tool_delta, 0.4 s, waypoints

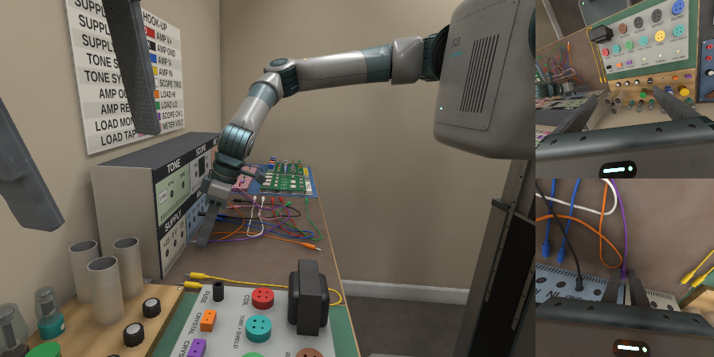R -151 352 653, -31 95 -2, 6 0 -100, 20. L -135 54 236, 0 94 33, -16 33 -93, 128. Base. Camera 367, 1 28 96, 100 -3 0

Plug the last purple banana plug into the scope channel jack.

R500501501500500501480 L500500500 B500500500
